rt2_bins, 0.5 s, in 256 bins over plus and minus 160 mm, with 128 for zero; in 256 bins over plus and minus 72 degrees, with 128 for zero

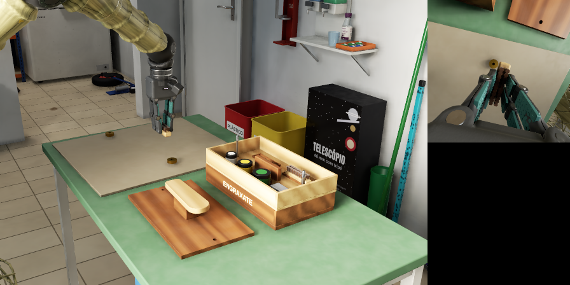R 724 -200 131, -2 -1 -100, -100 -8 2, 21. Camera 291 -1533 633, 38 85 -37, 91 -41 0

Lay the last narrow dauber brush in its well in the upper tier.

0 195 62 144 128 129 130 229
